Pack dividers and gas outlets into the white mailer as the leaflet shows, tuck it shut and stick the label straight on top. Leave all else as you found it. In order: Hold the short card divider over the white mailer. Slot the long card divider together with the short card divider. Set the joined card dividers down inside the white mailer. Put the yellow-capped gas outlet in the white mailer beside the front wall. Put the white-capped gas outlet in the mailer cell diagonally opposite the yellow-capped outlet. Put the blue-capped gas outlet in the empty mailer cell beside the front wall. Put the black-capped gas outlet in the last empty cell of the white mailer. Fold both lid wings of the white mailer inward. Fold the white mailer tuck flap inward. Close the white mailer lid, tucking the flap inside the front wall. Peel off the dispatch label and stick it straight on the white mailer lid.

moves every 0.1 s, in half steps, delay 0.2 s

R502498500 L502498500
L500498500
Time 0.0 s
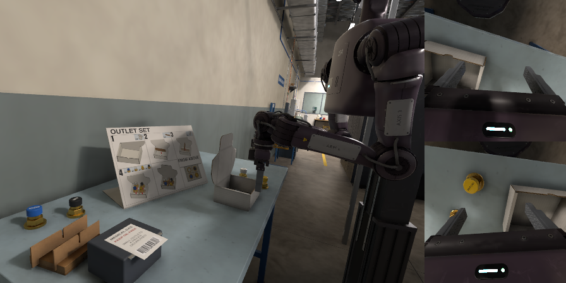C511 R559571489501600500476500403110e647533494 L546570429500600500476500403110e626532394

L494496503501504504500
L483490507502510510500
L468482513502516514500
L456474519503522520500
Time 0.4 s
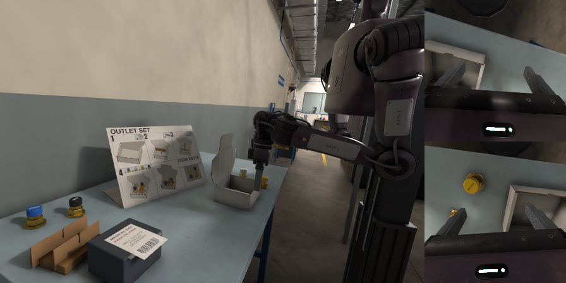C511 R559571489501600500476500403110e647533494 L544569429497600500473500404110e624532394

L447466526504528526500
L438456532503534530500e454506477
L431448539503540534500e445506474
L428438547502546538500e439504473
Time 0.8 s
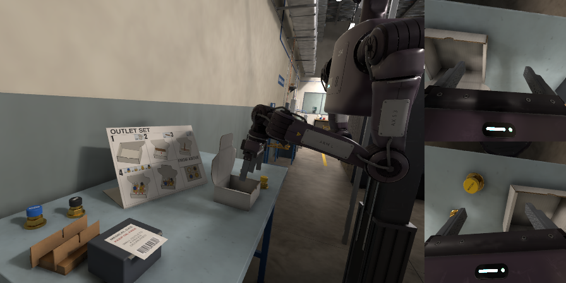C511 R559571489501600500476500403110e647533494 L531562435479598505453495412110e616534390

L430424555498552543500e431500472
L435414563497558547500
L441408566493562550500
L452404568490566552500
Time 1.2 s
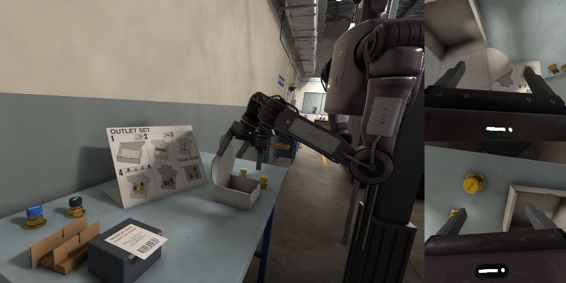C511 R559571489501600500476500403110e647533494 L515546447454587518427474437110e601534384

L462404571486570555500
L474406569480570556500e412464455
L487410563476572556500
L499416559471574559500
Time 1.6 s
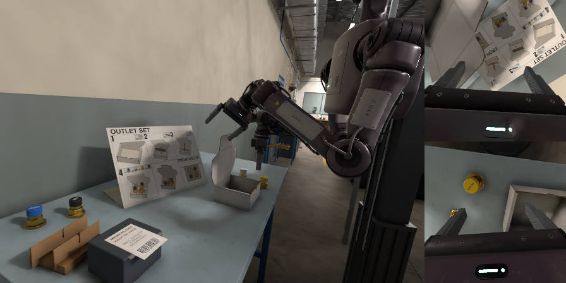C511 R559571489501600500476500403110e647533494 L506525463437567539424437483110e581528376

L510428549466574558500e413434449
R502500500 L516442536462572556500e421426449
L520458523458570555500e431422448
L526470514458568553500e442416450
